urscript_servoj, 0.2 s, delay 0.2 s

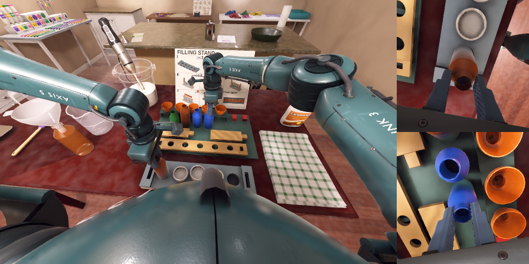R joints 94 -2 -113 45 -71 77 -45, 579 -5 111, -1 0 -100, 100 -1 -1, 23. L joints 117 44 -124 137 -87 66 -4, 301 159 135, 0 -1 -100, -100 0 0, 31. Torso joints 491. Base. Head 5 50. Camera 106 7 515, 64 6 -76, 9 -100 0
servoj([1.6407, -0.0403, -1.9640, 0.7915, -1.2309, 1.3488, -0.7870]) # right
rq_move(202) # right
servoj([2.0396, 0.7746, -2.1651, 2.3863, -1.5119, 1.1544, -0.0710]) # left
rq_move(182) # left
set_torso([0.491])
set_base([0.000, 0.000, 0.0000])
set_head([0.0868, 0.8680])

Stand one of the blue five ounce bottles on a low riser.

servoj([1.6518, -0.0314, -1.9616, 0.8132, -1.2300, 1.3514, -0.7760]) # right
rq_move(213) # right
servoj([2.0514, 0.7789, -2.1556, 2.3890, -1.4940, 1.1635, -0.0763]) # left
